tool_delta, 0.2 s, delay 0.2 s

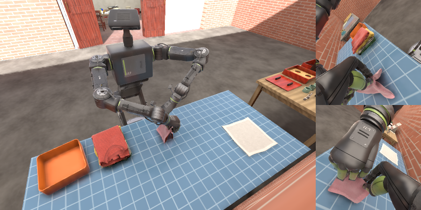R 80 706 561, -5 99 9, 91 0 42, 2, tips 16 35 124, 21 52 126, 4 51 125, -13 47 122, -28 49 110. L 47 705 636, 5 99 -9, 91 -1 42, 1, tips 13 -37 125, 20 -52 126, 5 -53 126, -13 -48 122, -28 -49 109. Base. Camera 1607, 0 68 74, 100 0 0

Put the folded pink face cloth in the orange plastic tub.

R507500441500500500498t504532485i498479490m501490495r500501500l500500500 L494501442500500500499t506467484i499517492m500510495r500502499l500499500 B500500500
